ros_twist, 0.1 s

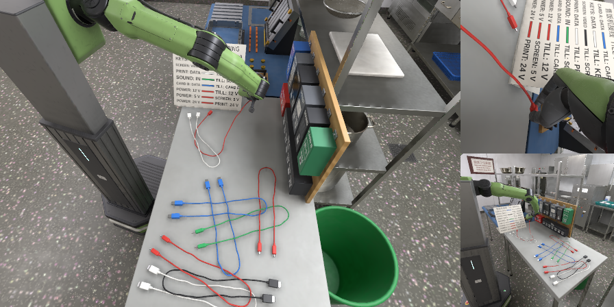R 336 -597 900, 58 -27 -77, 34 94 -7, 2, tips 15 35 124, 16 58 126, 6 45 62, -10 42 56. Base. Camera -544 -774 1628, 58 18 -79, 33 -94 2

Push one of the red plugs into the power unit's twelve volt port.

twist: {linear: {x: 0.073, y: -0.067, z: 0.006}, angular: {x: -0.16, y: 0.03, z: -0.60}}
gripper: {position: 0.000}
thumb: {thumb_x: 0.000, thumb_y: 0.000, thumb_z: 0.000}
index: {index_x: 0.000, index_y: 0.010, index_z: 0.010}
middle: {middle_x: 0.000, middle_y: 0.000, middle_z: 0.000}
ring: {ring_x: 0.000, ring_y: 0.000, ring_z: 0.000}
cmd_vel: {linear: {x: 0.000, y: 0.000}, angular: {z: 0.00}}
